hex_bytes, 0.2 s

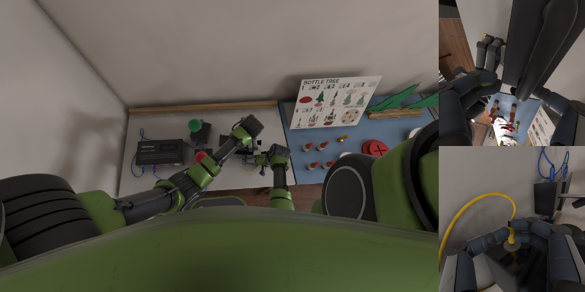R 138 945 281, -77 63 10, -62 -78 8, 2, tips 0 -12 127, 12 7 130, -12 9 130. L 165 827 346, 21 96 -18, -2 18 98, 42, tips 0 30 130, 12 -29 130, -12 -29 131. Base. Camera 984, 0 93 37, 100 0 0

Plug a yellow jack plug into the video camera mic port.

800800800800800800FFF8007BA83780083B82D8008338268008008008008008008AC800800800800800800800800800800800800
